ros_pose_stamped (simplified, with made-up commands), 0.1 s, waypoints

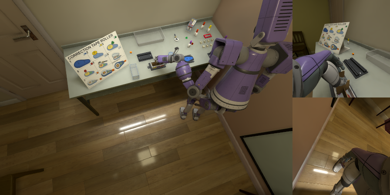R 76 -242 410, 48 19 -86, -87 -1 -49, 96, tips 15 -12 123, 21 106 124, 4 106 125, -13 107 122. L 225 581 899, 52 22 -83, 23 -97 -12, 24, tips 15 -27 124, 24 -66 125, 6 -67 125, -10 -40 66. Base. Camera -580 692 1917, 38 -2 -93, 7 -100 5
right_pose: {position: {x: 0.0762, y: -0.2420, z: 0.4101}, orientation: {x: -0.700, y: 0.661, z: -0.114, w: 0.243}}
right_gripper: {position: 0.0960}
right_thumb: {thumb_x: 0.0151, thumb_y: -0.0121, thumb_z: 0.1231}
right_index: {index_x: 0.0211, index_y: 0.1057, index_z: 0.1242}
right_middle: {middle_x: 0.0040, middle_y: 0.1063, middle_z: 0.1253}
right_ring: {ring_x: -0.0125, ring_y: 0.1067, ring_z: 0.1216}
left_pose: {position: {x: 0.2250, y: 0.5815, z: 0.8992}, orientation: {x: -0.951, y: -0.093, z: -0.280, w: 0.090}}
left_gripper: {position: 0.0245}
left_thumb: {thumb_x: 0.0153, thumb_y: -0.0270, thumb_z: 0.1244}
left_index: {index_x: 0.0242, index_y: -0.0663, index_z: 0.1252}
left_middle: {middle_x: 0.0065, middle_y: -0.0667, middle_z: 0.1252}
left_ring: {ring_x: -0.0098, ring_y: -0.0404, ring_z: 0.0660}
base: {forward: 0.0000, left: 0.0000, turn_left: 0.000}

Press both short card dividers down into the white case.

right_pose: {position: {x: 0.0764, y: -0.2421, z: 0.4099}, orientation: {x: -0.700, y: 0.661, z: -0.114, w: 0.245}}
right_thumb: {thumb_x: 0.0149, thumb_y: -0.0120, thumb_z: 0.1231}
right_middle: {middle_x: 0.0039, middle_y: 0.1063, middle_z: 0.1253}
right_ring: {ring_x: -0.0126, ring_y: 0.1067, ring_z: 0.1216}
left_pose: {position: {x: 0.2250, y: 0.5813, z: 0.8971}, orientation: {x: -0.951, y: -0.095, z: -0.279, w: 0.089}}
left_gripper: {position: 0.0247}
left_thumb: {thumb_x: 0.0154, thumb_y: -0.0269, thumb_z: 0.1245}
left_index: {index_x: 0.0242, index_y: -0.0659, index_z: 0.1252}
left_middle: {middle_x: 0.0065, middle_y: -0.0668, middle_z: 0.1248}
left_ring: {ring_x: -0.0098, ring_y: -0.0404, ring_z: 0.0661}
base: {forward: -0.0001, left: 0.0001, turn_left: 0.000}
